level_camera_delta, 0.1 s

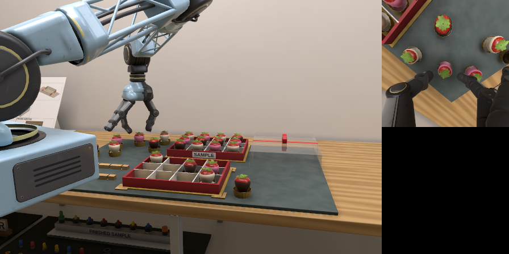R -207 268 1285, -2 100 -2, -86 -3 -51, 56, tips 0 -40 176, 30 125 157, 0 38 179, -30 115 165. Camera 353, 0 21 98, 100 2 0

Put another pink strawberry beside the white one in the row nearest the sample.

R500500500500500500501t500500500i500500500m500500500r500505495
